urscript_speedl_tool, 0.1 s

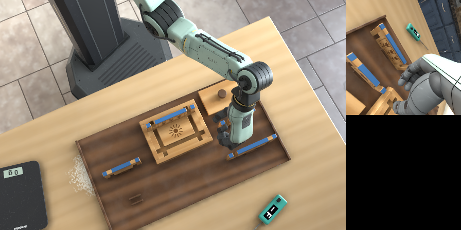R 146 1197 286, -52 85 12, 36 34 -87, 36, tips 19 29 149, 31 84 150, 9 83 149, -14 49 79. Base. Camera 1315, 0 96 26, 100 0 0

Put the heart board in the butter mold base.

speedl(in_tool([0.118, -0.058, -0.120, -0.70, -0.87, 0.47]), a=5)
rq_move(176)
set_thumb([0.000, 0.000, 0.000])
set_index([0.000, 0.000, 0.000])
set_middle([0.000, 0.000, 0.000])
set_ring([0.000, 0.000, 0.000])
set_base([0.000, 0.000, 0.00])
